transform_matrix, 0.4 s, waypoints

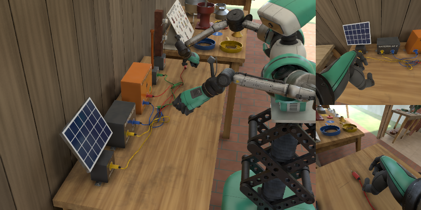R 528 -422 861, 26 -37 -89, -84 -55 -1, 15, tips 17 26 106, 17 68 108, 6 44 74, -10 40 66, -21 39 59. L 418 396 1077, 17 -39 -91, -90 -43 1, 15, tips 17 -26 107, 17 -68 107, 6 -43 74, -10 -40 66, -21 -39 60. Base. Camera 262 1528 1807, 19 -82 -53, -97 -23 0
right matrix: 0.483 -0.837 0.257 0.528 -0.750 -0.547 -0.371 -0.422 0.451 -0.014 -0.892 0.861; gripper: 0.015; thumb: 0.017 0.026 0.106; index: 0.017 0.068 0.108; middle: 0.006 0.044 0.074; ring: -0.010 0.040 0.066; little: -0.021 0.039 0.059
left matrix: 0.389 -0.905 0.171 0.418 -0.818 -0.425 -0.388 0.396 0.424 0.011 -0.906 1.077; gripper: 0.015; thumb: 0.017 -0.026 0.107; index: 0.017 -0.068 0.107; middle: 0.006 -0.043 0.074; ring: -0.010 -0.040 0.066; little: -0.021 -0.039 0.060
base: 0.000 0.000 0.000

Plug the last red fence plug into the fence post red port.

right matrix: 0.283 -0.945 0.163 0.555 -0.849 -0.326 -0.416 -0.449 0.446 -0.021 -0.895 0.830; thumb: 0.017 0.025 0.106; ring: -0.010 0.040 0.065; little: -0.022 0.039 0.059
left matrix: 0.390 -0.905 0.171 0.418 -0.818 -0.425 -0.388 0.396 0.424 0.012 -0.906 1.076; gripper: 0.014; ring: -0.010 -0.041 0.066; little: -0.022 -0.039 0.060
